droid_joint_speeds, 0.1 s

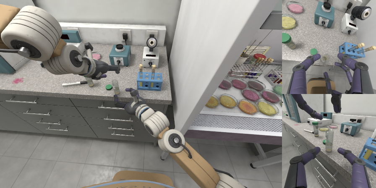R joints 14 -6 -48 94 4 -29 94, 456 127 54, 71 67 -21, 68 -73 0, 47, tips 0 -32 146, 0 32 147. L joints 116 32 -111 122 -61 -28 -79, 489 173 144, 67 -17 -72, 12 -94 33, 46, tips 0 32 146, 0 -31 146. Torso joints 525. Camera 96 8 481, 65 5 -76, 8 -100 0

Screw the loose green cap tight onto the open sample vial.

[0.00, 0.00, 0.00, 0.00, 0.00, 0.00, 0.00, 0.63, 0.000, 0.000, 0.000, 0.000, 0.000, 0.000, 0.05, 0.00, 0.32, -0.57, -0.30, 0.87, 1.47, 0.63, 0.000, 0.000, 0.000, 0.000, 0.000, 0.000, -0.001]
